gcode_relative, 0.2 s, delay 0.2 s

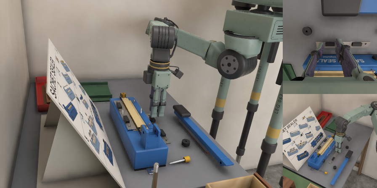R 542 -35 807, 0 0 -100, 19 98 0, 35. Base. Camera 986 619 1201, -47 -79 -40, -87 48 7

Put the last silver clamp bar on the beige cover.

G91 G1 X0.0 Y0.0 Z-8.1 A0.0 B0.0 C0.0 S39.1
